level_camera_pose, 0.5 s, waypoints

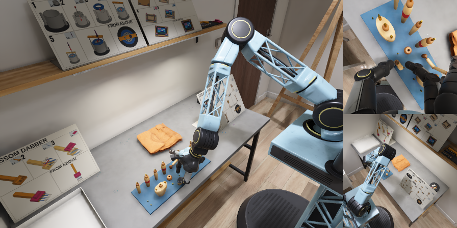R -6 797 627, -41 91 9, -13 -16 98, 27, tips 0 -26 176, 30 125 157, 0 24 178, -30 123 159. Base. Camera 880, -3 57 82, 100 6 0
R498699407459591509487484598027t500500500i500500500m500500500r500500500 B500500500

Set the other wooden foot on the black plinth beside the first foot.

R498710406459591510489484598027t500501500r500503498
